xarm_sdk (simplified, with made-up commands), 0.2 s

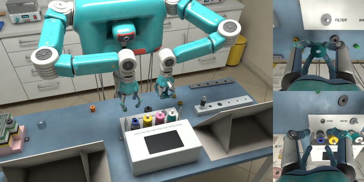R 398 -44 189, 2 1 -100, 71 70 2, 59, tips 0 -36 123, 36 0 123, 0 36 123, -36 0 123. L 311 151 113, 0 0 -100, 71 -71 0, 34, tips 0 23 122, 24 0 121, 0 -24 121, -24 0 121. Base. Camera 1069 -171 838, -74 18 -65, 25 97 -2
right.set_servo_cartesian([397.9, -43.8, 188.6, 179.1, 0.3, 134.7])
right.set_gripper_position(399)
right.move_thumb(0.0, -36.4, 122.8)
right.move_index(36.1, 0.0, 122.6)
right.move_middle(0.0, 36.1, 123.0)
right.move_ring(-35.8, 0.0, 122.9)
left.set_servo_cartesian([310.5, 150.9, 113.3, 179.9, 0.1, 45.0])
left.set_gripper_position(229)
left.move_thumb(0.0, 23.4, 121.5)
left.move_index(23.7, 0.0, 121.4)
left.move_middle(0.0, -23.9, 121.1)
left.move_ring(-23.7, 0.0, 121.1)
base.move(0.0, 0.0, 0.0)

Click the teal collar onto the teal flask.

right.set_servo_cartesian([374.3, -75.6, 169.3, 179.6, -0.2, 134.8])
right.set_gripper_position(401)
right.move_thumb(0.0, -36.5, 122.8)
right.move_index(36.2, 0.0, 122.6)
right.move_middle(0.0, 35.8, 122.9)
right.move_ring(-36.0, 0.0, 122.9)
left.set_servo_cartesian([349.9, 147.4, 144.0, 180.0, 0.0, 45.1])
left.set_gripper_position(126)
left.move_thumb(0.0, 2.4, 110.5)
left.move_index(-5.3, 0.0, 104.4)
left.move_middle(0.0, 5.1, 104.1)
left.move_ring(5.3, 0.0, 104.2)
base.move(0.1, 0.0, 0.0)
